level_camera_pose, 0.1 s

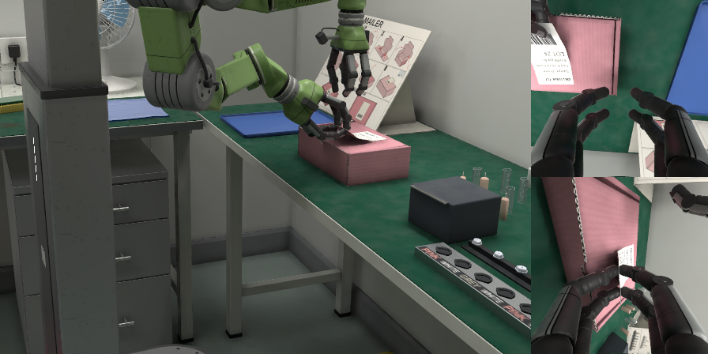R 167 426 1587, 74 58 34, 52 -82 25, 0, tips 18 -7 144, 18 6 145, -18 7 145, -18 -5 145. L 199 377 1759, 0 100 0, -44 0 90, 29, tips 19 22 147, 18 -22 147, -18 -23 147, -18 22 147. Base. Camera 1281, 1 32 95, 100 -2 0
R542606647574558534552418525000t500500500i500500500m500500500r500500500 L550594690500600500456500590029t500500500i500500500m500500500r500500500 B500500500

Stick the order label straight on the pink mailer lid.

R541608646574557535552418525000t500504498i499497499m500494498r499507496
